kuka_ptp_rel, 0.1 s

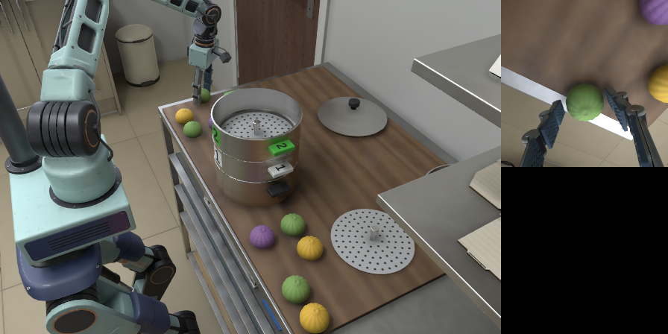R joints -65 55 -39 82 46 61 57, 443 408 38, -10 10 -99, -70 -71 0, 70. Torso joints 346. Base. Camera 71 -755 789, 32 68 -67, 90 -43 -1

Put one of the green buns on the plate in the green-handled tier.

PTP_REL {A1 0.03, A2 -0.10, A3 0.01, A4 0.13, A5 -0.03, A6 0.04, A7 -0.08}
GRIP(52.7)
